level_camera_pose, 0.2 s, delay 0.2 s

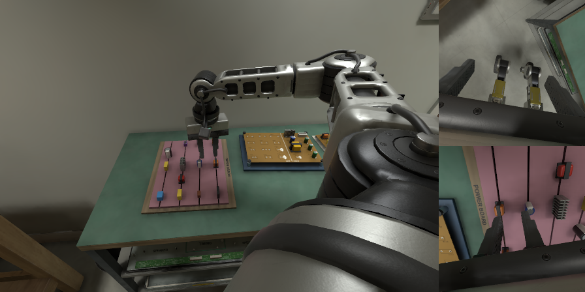R -33 388 436, 1 100 0, -97 0 -23, 30. L -339 255 51, 0 100 0, 64 0 77, 110. Base. Head -50 40. Camera 1277, 0 64 77, 100 0 0
R492597359501600500403500477030 L415564263500600500564500577110 B500500500 E500500

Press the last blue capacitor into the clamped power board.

R484598357500600500400500493030
